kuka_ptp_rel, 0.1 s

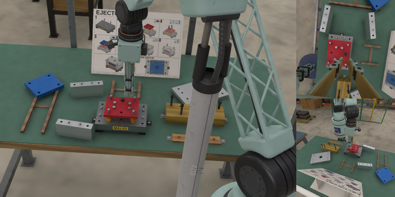R joints -35 33 115 -1 31 -52, 588 394 146, 2 0 -100, 100 -3 2, 24. Torso joints 163. Base. Camera -619 326 1069, 78 -1 -63, 3 -100 5

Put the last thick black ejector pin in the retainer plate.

PTP_REL {A1 1.86, A2 -0.65, A3 1.51, A4 -0.03, A5 -1.10, A6 -1.20}
